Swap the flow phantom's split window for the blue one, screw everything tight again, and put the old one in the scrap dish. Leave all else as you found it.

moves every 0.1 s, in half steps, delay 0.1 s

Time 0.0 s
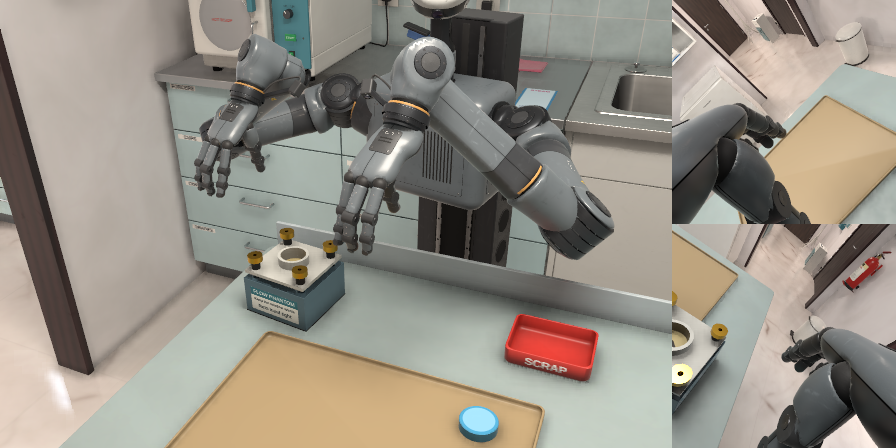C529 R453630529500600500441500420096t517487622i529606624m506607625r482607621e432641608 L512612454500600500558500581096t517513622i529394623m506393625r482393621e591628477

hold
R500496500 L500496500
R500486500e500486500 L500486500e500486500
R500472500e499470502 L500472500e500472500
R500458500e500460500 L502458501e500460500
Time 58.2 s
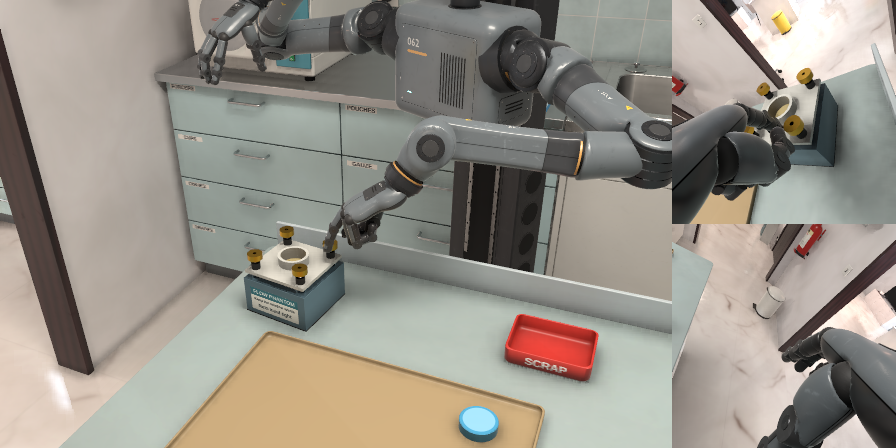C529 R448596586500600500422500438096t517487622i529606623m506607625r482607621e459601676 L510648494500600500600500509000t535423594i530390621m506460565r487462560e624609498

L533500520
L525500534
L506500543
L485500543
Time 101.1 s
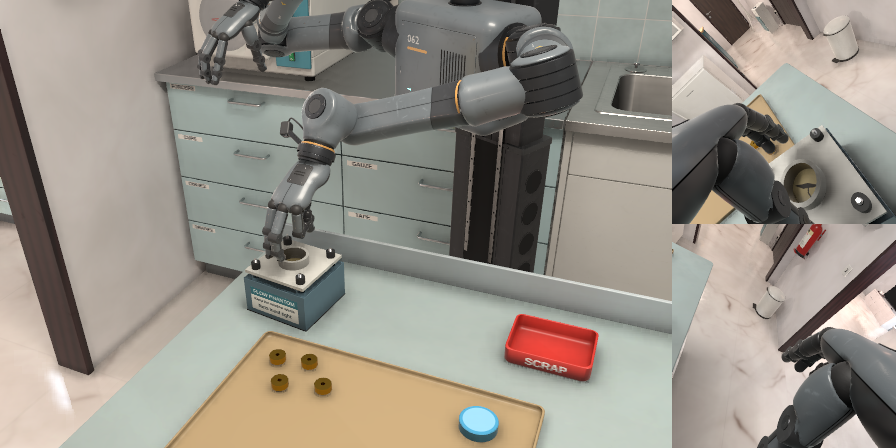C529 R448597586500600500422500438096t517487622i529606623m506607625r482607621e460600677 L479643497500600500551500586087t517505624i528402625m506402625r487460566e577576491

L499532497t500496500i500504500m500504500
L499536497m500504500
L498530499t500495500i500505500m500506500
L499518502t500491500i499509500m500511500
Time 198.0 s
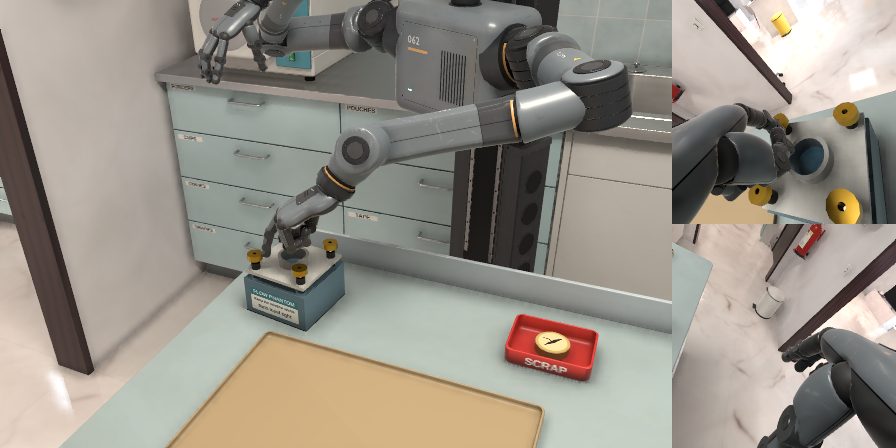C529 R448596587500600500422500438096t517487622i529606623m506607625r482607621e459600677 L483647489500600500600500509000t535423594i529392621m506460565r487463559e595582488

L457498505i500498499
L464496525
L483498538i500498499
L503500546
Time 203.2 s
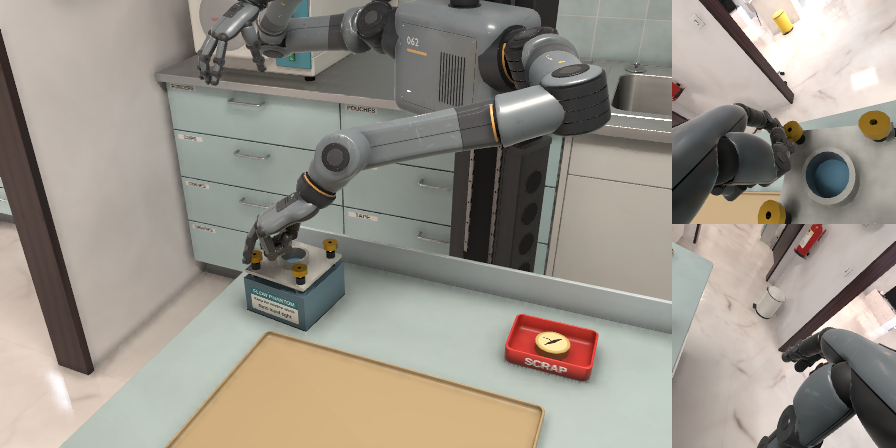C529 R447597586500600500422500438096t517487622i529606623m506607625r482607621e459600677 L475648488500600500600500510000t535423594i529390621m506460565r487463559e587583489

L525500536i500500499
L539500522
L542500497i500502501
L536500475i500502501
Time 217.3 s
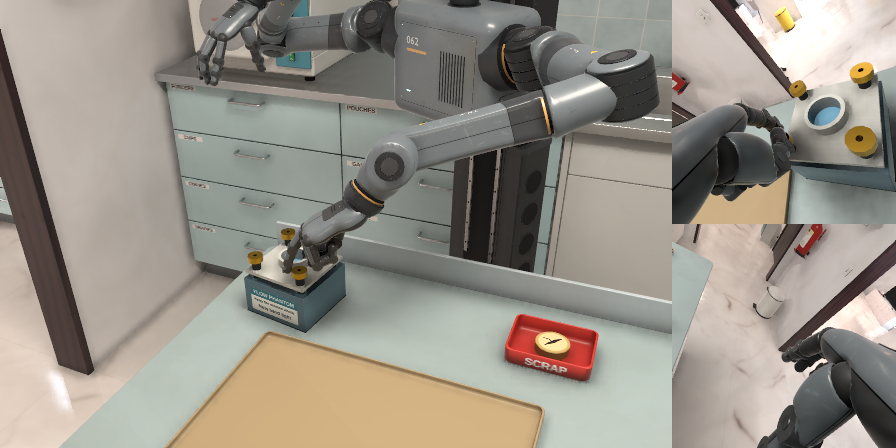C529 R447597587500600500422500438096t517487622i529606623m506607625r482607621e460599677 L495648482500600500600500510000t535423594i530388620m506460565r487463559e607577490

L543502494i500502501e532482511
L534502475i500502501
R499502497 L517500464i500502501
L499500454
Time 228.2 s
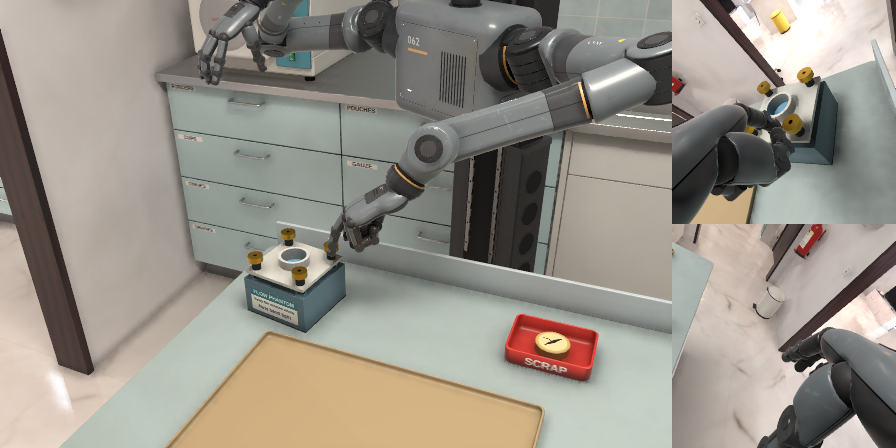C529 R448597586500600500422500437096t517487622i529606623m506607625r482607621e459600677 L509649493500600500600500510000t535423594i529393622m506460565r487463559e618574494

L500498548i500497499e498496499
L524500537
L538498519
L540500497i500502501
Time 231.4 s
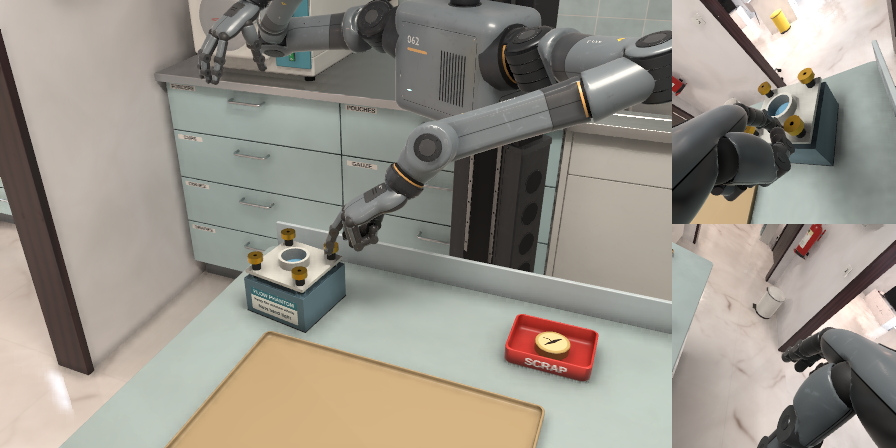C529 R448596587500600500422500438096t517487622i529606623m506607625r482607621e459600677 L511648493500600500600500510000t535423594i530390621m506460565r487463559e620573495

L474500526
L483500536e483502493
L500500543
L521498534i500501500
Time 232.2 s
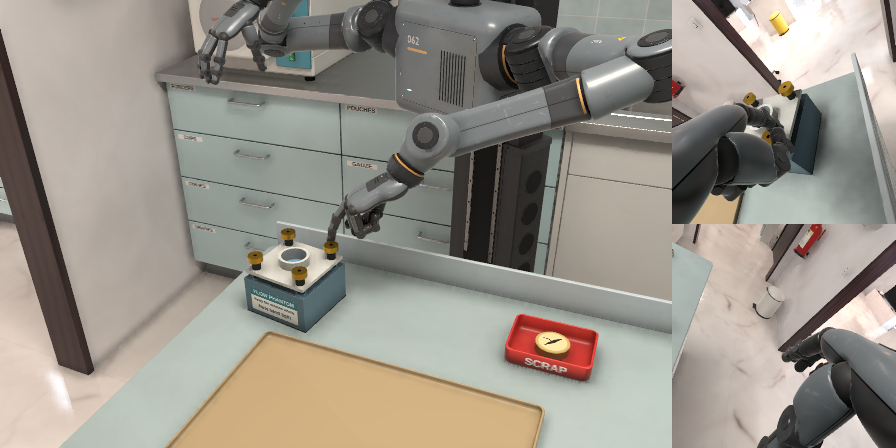C529 R448596587500600500422500438096t517487622i529606623m506607625r482607621e460599677 L513648502500600500600500509000t535423594i530388620m506460565r487463559e622572496

L506502453i500503501
L484502453
L467500470
L458500492
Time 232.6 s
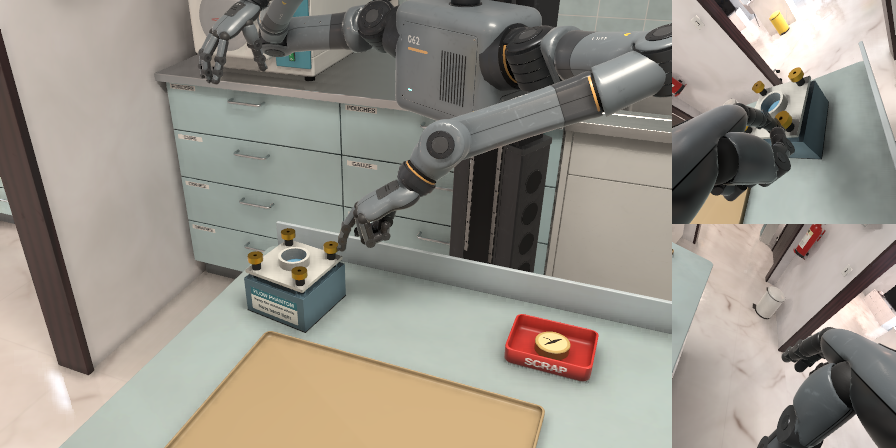C529 R448596587500600500422500438096t517487622i529606623m506607625r482607621e459600677 L515648495500600500600500509000t535423594i529394622m506460565r487463559e624572497

L460498514
L473498535i500497499
L489498545
L511498543i500499500
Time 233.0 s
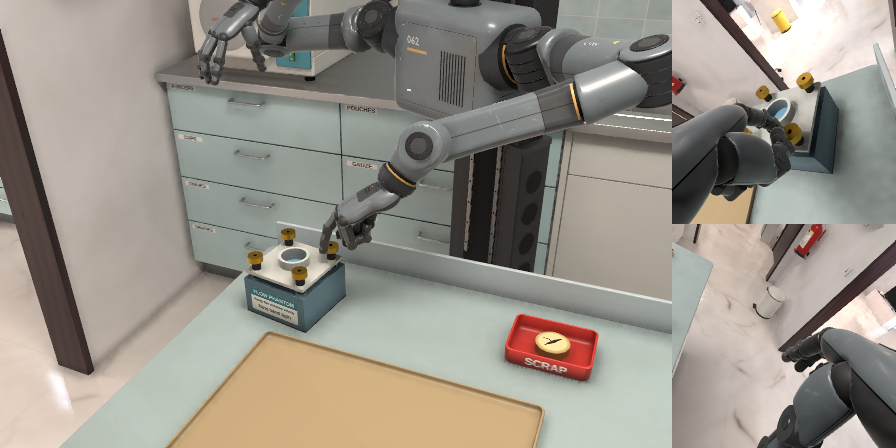C529 R447597586500600500422500438096t517487622i529606623m506607625r482607621e459599677 L507649495500600500599500510000t535423594i529390620m506460565r487463559e618574494

L530498533
L541500512
L542500493i500502501
L535498482i500503501
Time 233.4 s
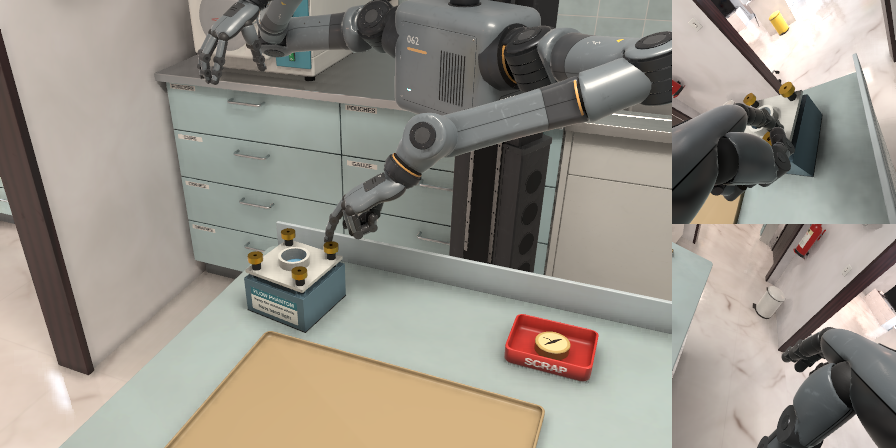C529 R448596587500600500422500438096t517487622i529606623m506607625r482607621e460599677 L513648502500600500600500509000t535423594i530388620m506460565r487463559e624572497

L524490477
L510476480i500503501
L491468490i500501500
L460472499i500499500
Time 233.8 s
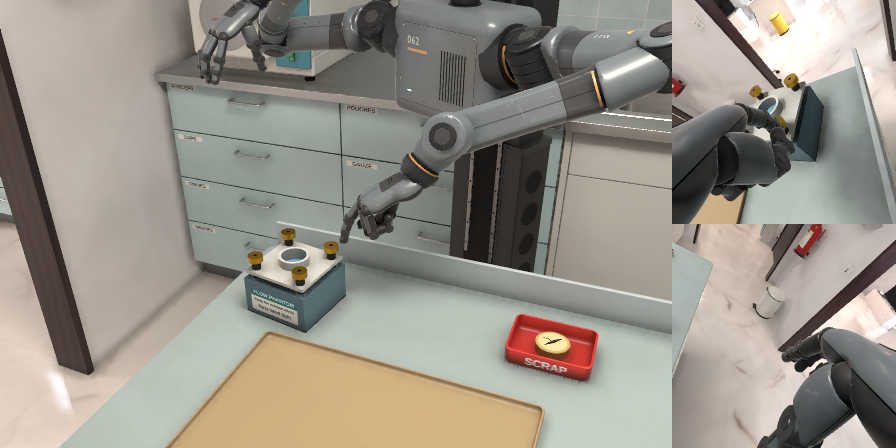C529 R448596586500600500422500438096t517487622i529606623m506607625r482607621e459599677 L517646499500600500600500509000t535423594i529391621m506460565r487463559e627570499

L429480504i500499500
L422488506e431514468
L431490505
L447490505
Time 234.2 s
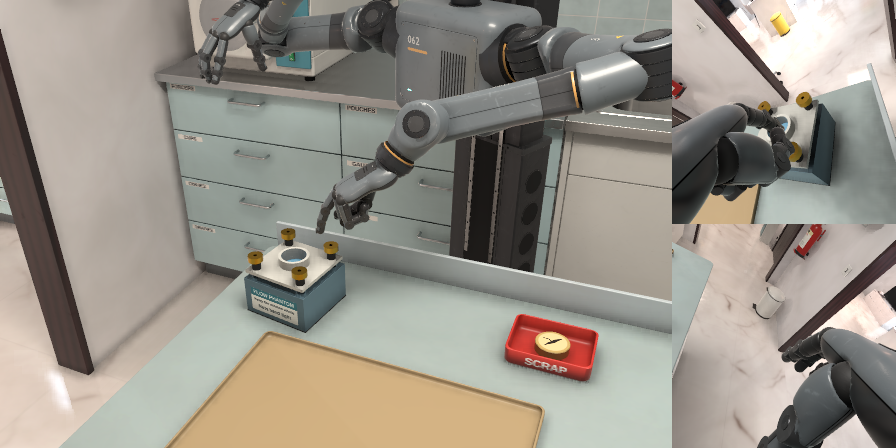C529 R448596587500600500422500438096t517487622i529606623m506607625r482607621e459600677 L505641499500600501600500509000t535423594i530390621m506460565r487463559e616572494

L460492503
L478496502
hold
hold
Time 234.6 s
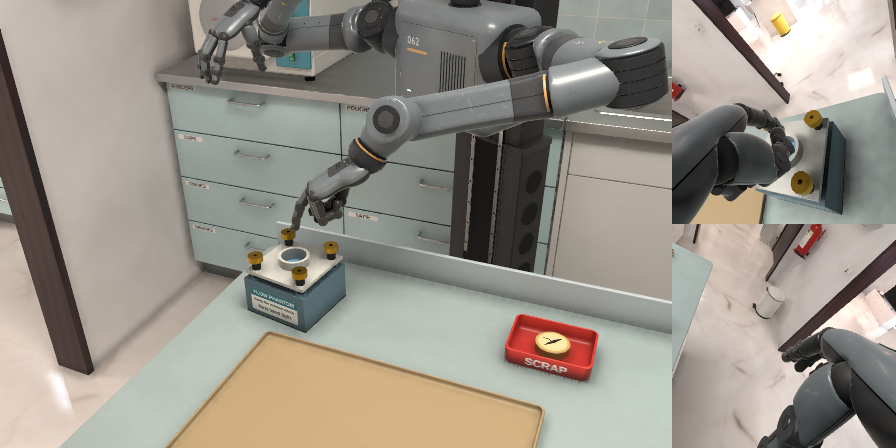C529 R448596587500600500422500438096t517487622i529606623m506607625r482607621e459600677 L496640500500600501600500509000t535423594i530390621m506460565r487463559e608574491

hold
hold
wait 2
L503500499
hold
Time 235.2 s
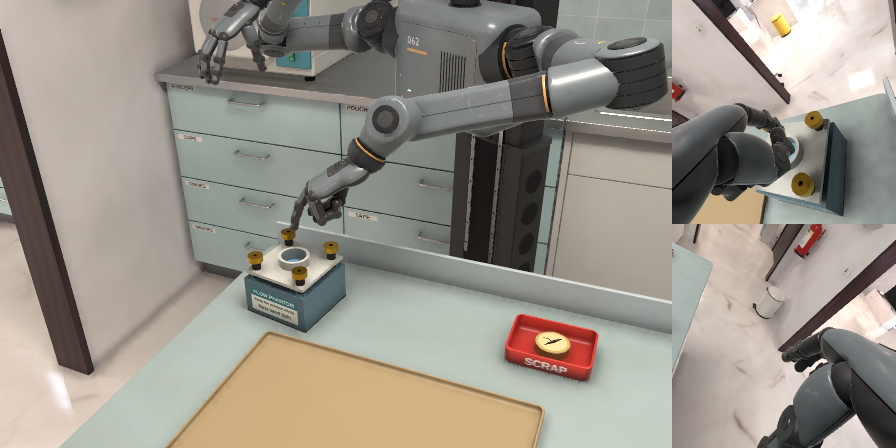C529 R448596587500600500422500438096t517487622i529606623m506607625r482607621e459600677 L496640499500600500600500509000t535423594i530390621m506460565r487463559e608574491

hold
hold
Lt500502502m500500501
Lt499515515i500501501m500501512r500500501
Lt493547530i500502502m500489540r500499503
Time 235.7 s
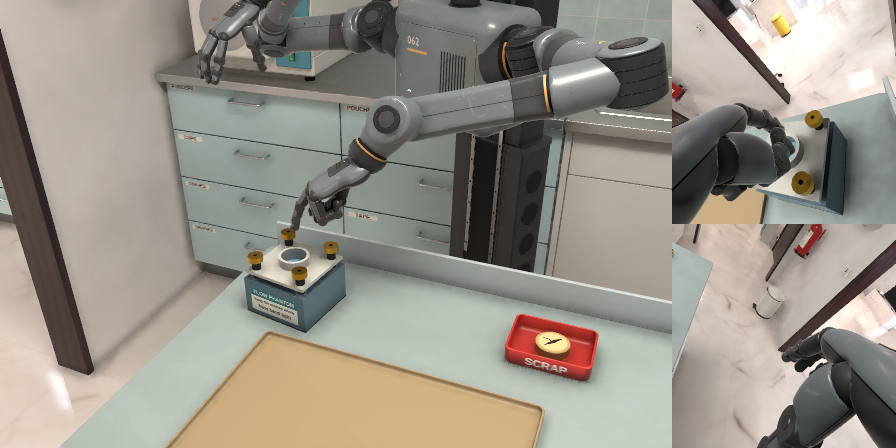C529 R448596587500600500422500438096t517487622i529606623m506607625r482607621e459600677 L496640499500600500600500509000t535424595i530390621m506460565r487463559e608574491

Lt488574528i500504502m500458556r500499504
Lt486569515m500435546r500498506
Lt487551500m500442522
Lt492526495m500470503r500498504
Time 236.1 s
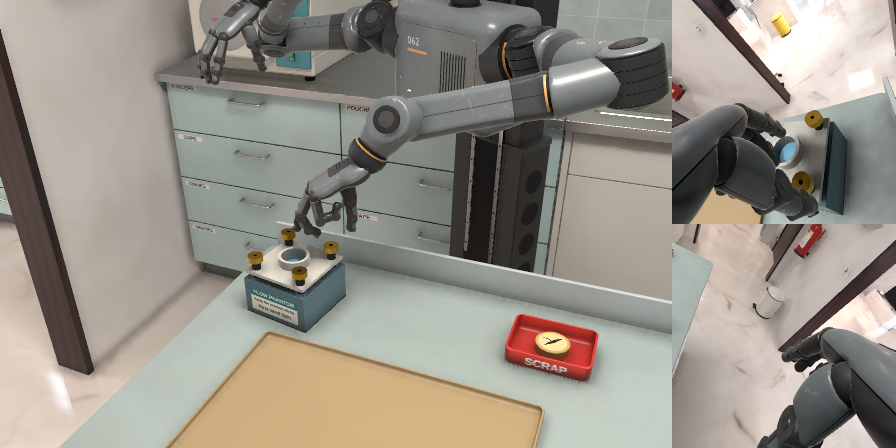C529 R448596587500600500422500438096t517487622i529606623m506607625r482607621e459600677 L496640499500600500600500509075t523495626i529394623m506414625r487461564e608574491

Lm500488499
hold
L500500500500496500500t499496501i499506502m500502500
L499502502500466500500t499496501m500505500e497518497
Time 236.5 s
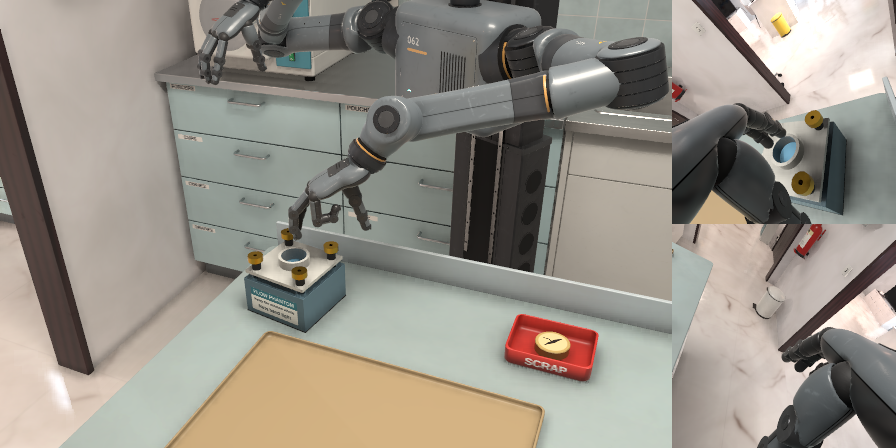C529 R448596587500600500422500438096t517487622i529606623m506607625r482607621e459600677 L496640499500600500600500510096t518513622i529394623m506393625r487460567e608574491

L499504502499432497500t499495501
L499504502498410499500t500492501i499506501m500505500
L497504501500400500500t500493500i499505500m500505500
L497506503500396500500t500489500i499510500m500510500
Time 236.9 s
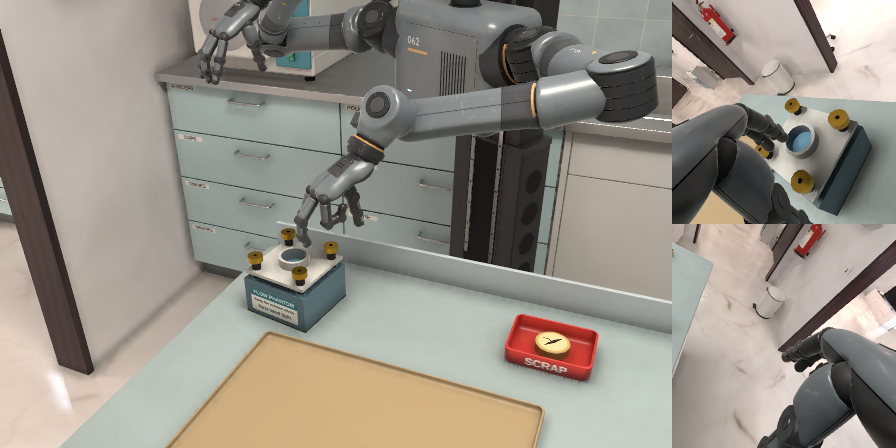C529 R448596587500600500422500438096t517487622i529606623m506607625r482607621e459600677 L496641500500600501581499558087t517505624i528402625m506400625r487460567e605578490

L496506500498396499500t500499500i500499500m500501500
L496506500496396499500t500494501i500502500m500504500r500500498
L498506499499396497500t500496500i500502500m500503500r500500499e398524507
L497506501499396497500t500489500i499510500m500510500e401494517
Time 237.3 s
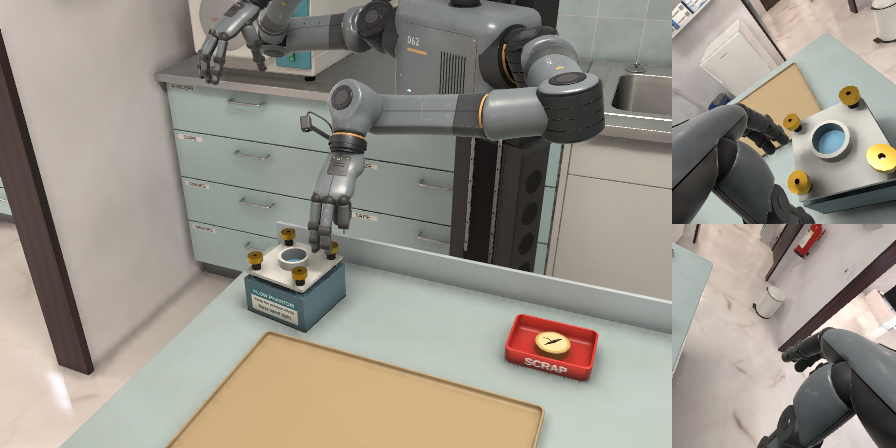C529 R448596587500600500422500438096t517487622i529606623m506607625r482607621e459600677 L495642500499600501518499598076t517498624i528406625m506405625r487459566e587585489

L497504501499396497500t500491499i499510499m500512500r500500501e407460523
L500502500497424497500t500490500i499510500m500512500e431458522
L500498500497464497500t500491500i499510500m500512500
Lt500498500i500501500m500501500
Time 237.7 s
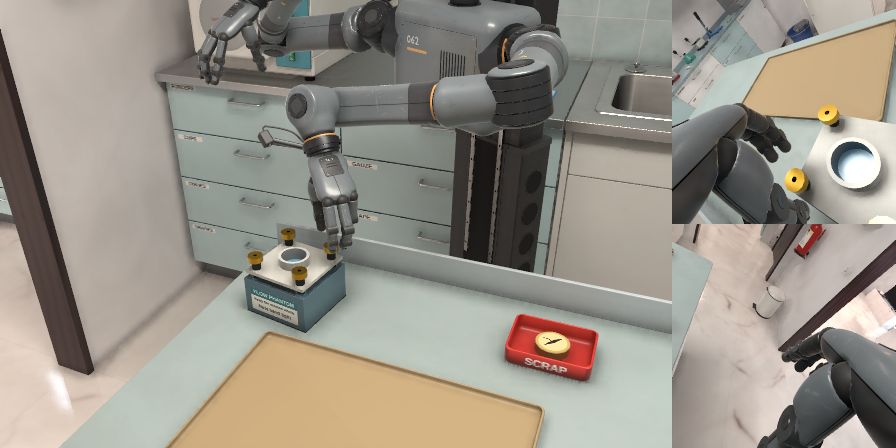C529 R447597587500600500422500438096t517487622i529606623m506607625r482607621e460599677 L495643500500600500456500590052t517487624i527418625m506419625r487460567e569581493

L503500499t500494499i500503499m500502499r500500498
L503500499t500499500i500504500m500502500r500501500
Lt500499500i500503500m500503500
Li500500501m500500501r500500501
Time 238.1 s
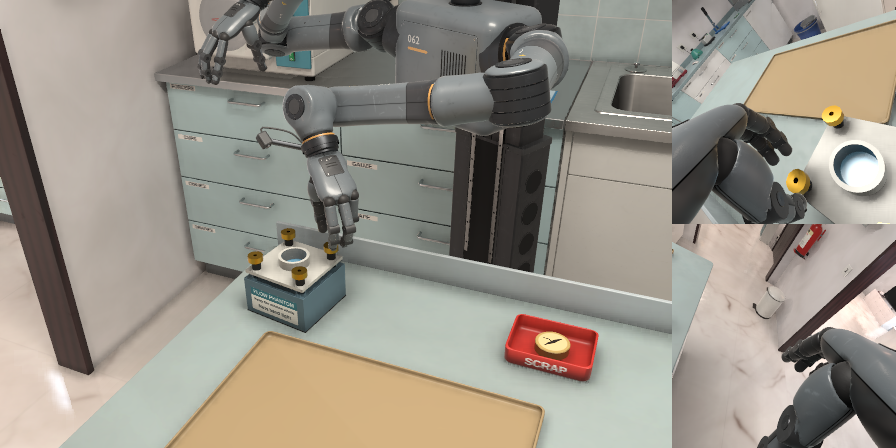C529 R448596586500600500422500438096t517487622i529606623m506607625r482607621e460599677 L495643500500600500455500589043t517482623i526423625m506423624r487460566e567580493

L500506500t500499500i500501500m500501500e500496500
L500516500t500492499i500505499m500504499r500499499e497494501
L500524500t500499500i500503500m500503500r500499500e494490504
L500524500t500496500i500503500m500503500r500500499e494492504
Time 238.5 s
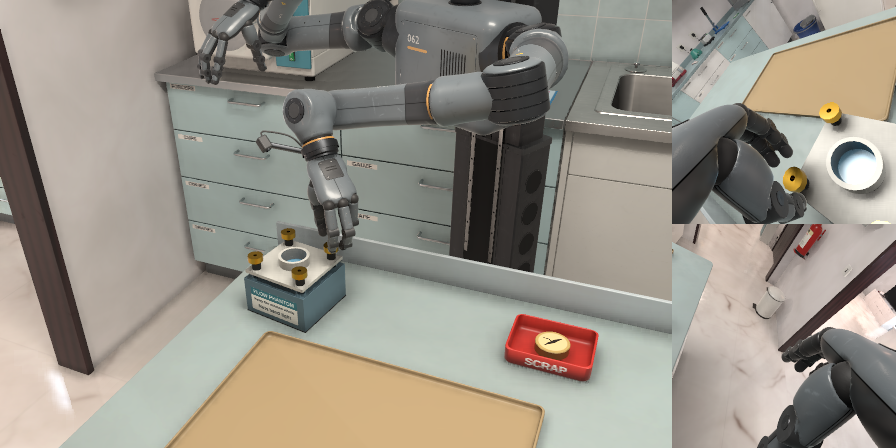C529 R448596587500600500422500438096t517487622i529606623m506607625r482607621e460599677 L495645500500600500455500589037t517479623i526426624m506425624r487459566e567580493

L500516500t501491498i500505499m500505499r500500498e497496501
L499506502502504501500t500497500i500505500m500504500r500501500
Lt500493500i499509500m500509500
L502500501500504500500t500499500i500501500m500501500r500500501
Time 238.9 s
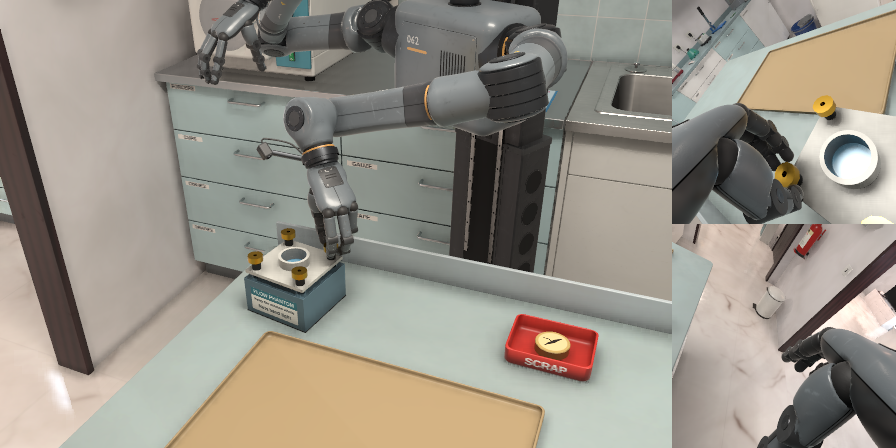C529 R447596587500600500422500438096t517487622i529606623m506607625r482607621e459599677 L495648500500600500457500590027t517474623i526431624m506430624r487460565e566579494

L501498498500520500500t501488497i500506498m500506498r500499498
L500500500500548500500t502480494i499509497m500508497r500500497
L501500503500568500500t501482495m500508497r500500497
L504498501499574502500t501484495r500500497
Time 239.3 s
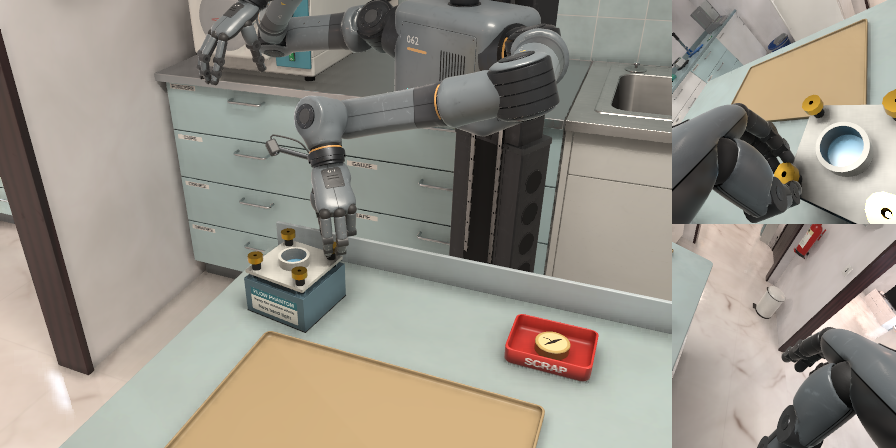C529 R447597587500600500422500438096t517487622i529606623m506607625r482607621e459599677 L495648500501600500480500598018t518468622i525435623m506434624r487460564e570578492

L504500500501574503500t501482494i499508498m500509497r500500497e565480489
L503500499502574501500r500500497
R500500500 L503498499500574500500t501480493i499511497m500512496r500500497
L503498499499574502500t501479493
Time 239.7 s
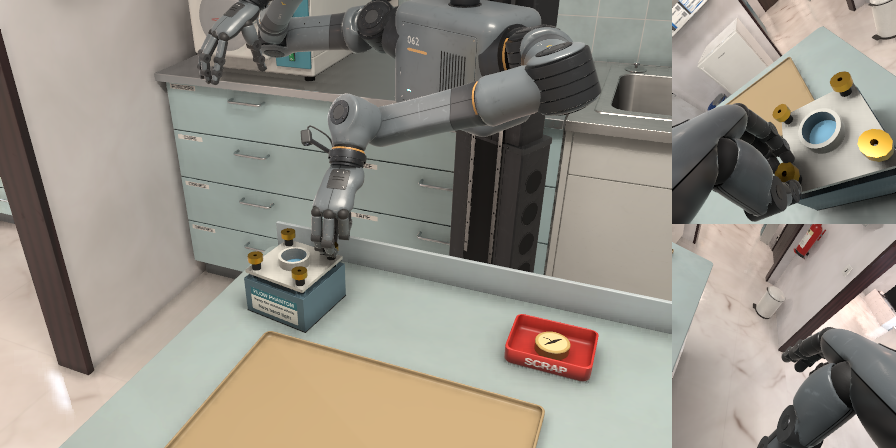C529 R448596587500600500422500438096t517487622i529606623m506607625r482607621e459600677 L495648500501600500541500591017t518468622i525435624m506434624r487460560e587575490

L503500499501574503500r500499498
L503500499502574501500
L503500499502574501500e553486506
L501500498502576501500t501479492r500499499
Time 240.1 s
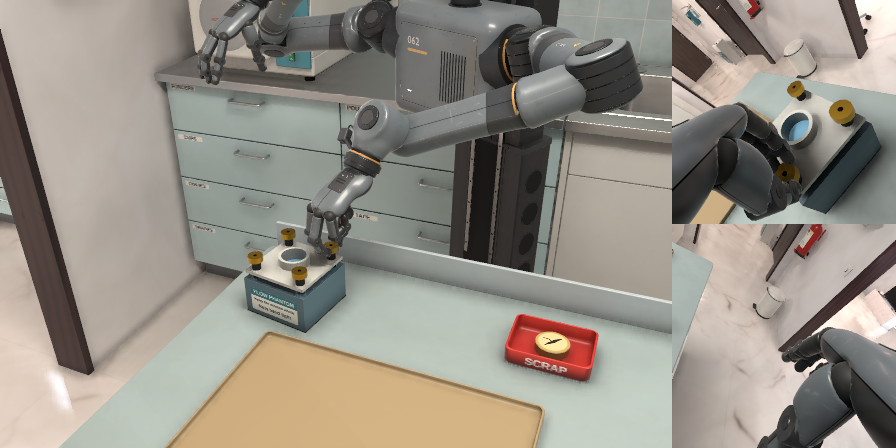C529 R448596586500600500422500438096t517487622i529606623m506607625r482607621e459600677 L496648500501600500579500561017t518468623i525435624m506434624r487459558e597574490

L501500498502576501500
L501500498502574501500
L501500498502570501500
L501500496500566500500
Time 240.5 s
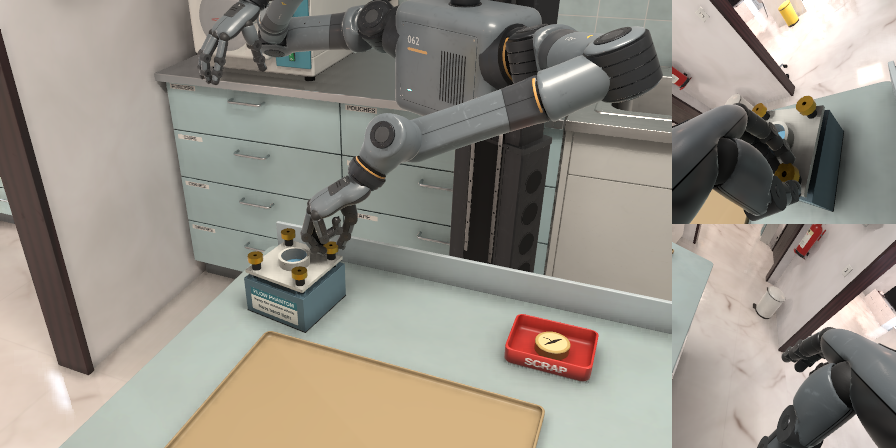C529 R448596586500600500422500438096t517487622i529606623m506607625r482607621e459600677 L496648500501600500600499510017t518468623i525435624m506434624r487458557e604570491

L501500496500562500500
L500500496500562500500
L499500497500562500500
L499500497500566500500
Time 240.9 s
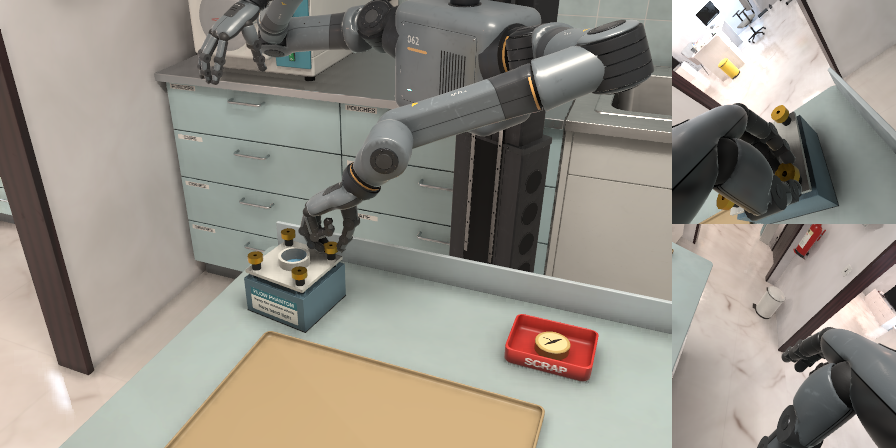C529 R448596587500600500422500438096t517487622i529606623m506607625r482607621e459600677 L496648499500600500593500463017t518468623i525435624m506434624r487458557e601568491

L499500497500572500500
L498500499502576501500
L498500499503576499500
L498500499501562498500
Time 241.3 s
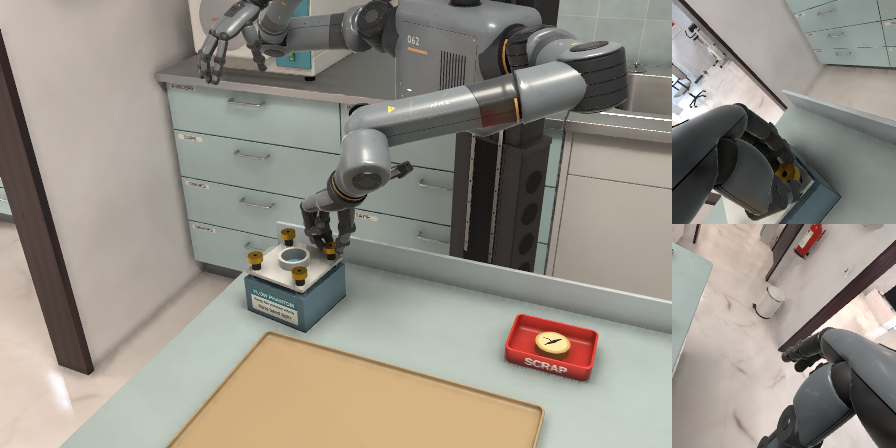C529 R448596586500600500422500438096t517487622i529606623m506607625r482607621e459599677 L496648499499600500556501417016t519468623i525435624m506435624r487458557e590576489

L497500501500542500500
L499500502500528500500
L502500501500490500500
Lt497479492r500499499
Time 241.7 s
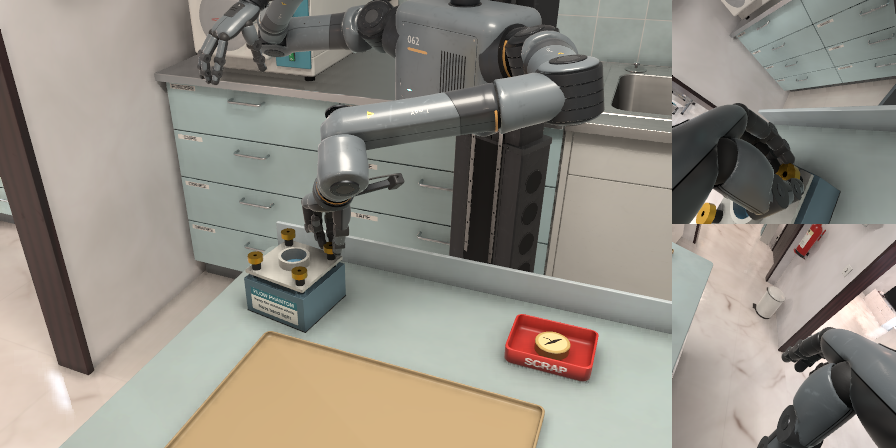C529 R448597586500600500422500438096t517487622i529606623m506607625r482607621e459599677 L496648499499600501543501410016t520468623i525435624m506435624r487458557e587578489

hold
hold
hold
L497500501499498497500t499488497i500506499m500506498
L497500501500496496500t500499500i500501500m500501500
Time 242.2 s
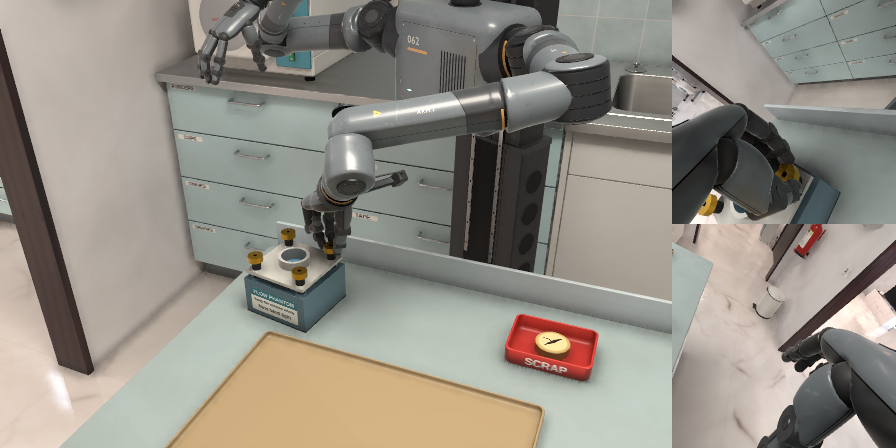C529 R448596586500600500422500438096t517487622i529606623m506607625r482607621e459599677 L496648499499600500546501411016t519468623i525435624m506435624r486457556e588578489

L497500501499500497500t500501500i500499500m500499500
L498496499t500501500i500498500m500498500
L496480499500494500500t499501500i500497500m500497500
L493462497500478500500t499501500i500497500m500497500e516476502
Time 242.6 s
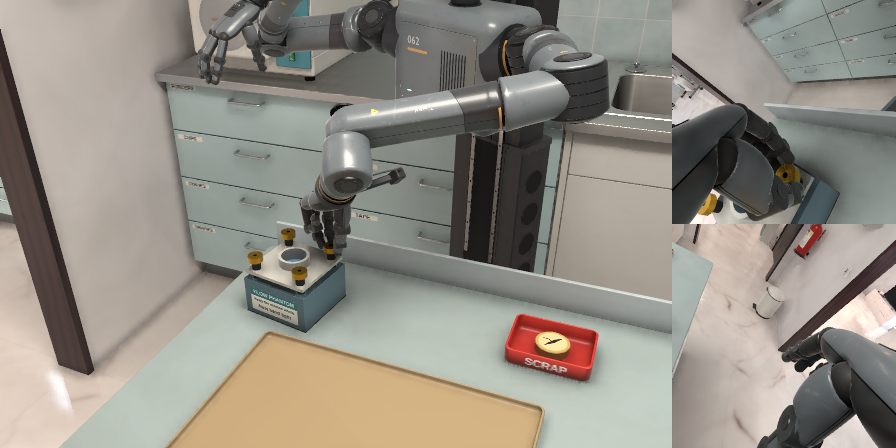C529 R448596587500600500422500438096t517487622i529606623m506607625r482607621e459599677 L496648499501600500547499412021t519471623i525434624m506433624r486457556e587578489

L484468498500444500500t499509500i501492500m500492500r500501503e531466504
L474482496498414499500t499510500m500494500r500501505e538460507
L474494496498412499500t499509500m500495500r500501505e526452510
L475498497499426502500r500501505e509442514
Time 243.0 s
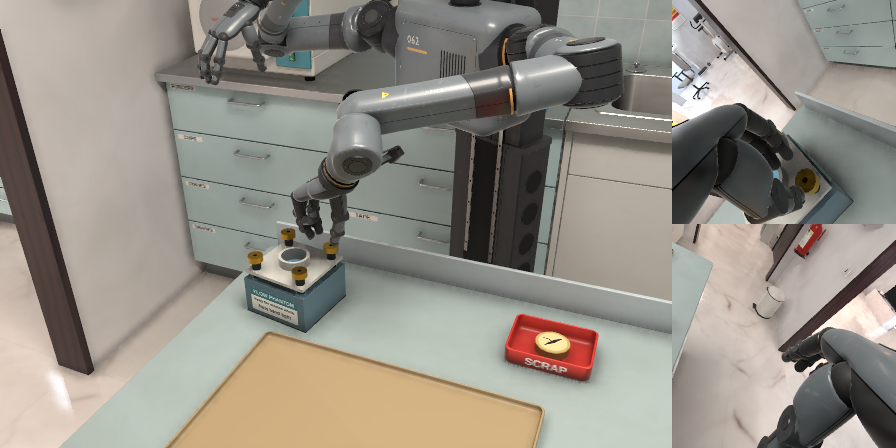C529 R448597587500600500422500438096t517487622i529606623m506607625r482607621e459600677 L492642498502600499577498436034t518477623i526427624m506427624r487458559e593571490

L477502497499434502500t499502500r500501505e493436519
L480502496498438499500r500501504e486444518
L482500497498440499500r500501503e483460515
L482500497499442502500e486476509
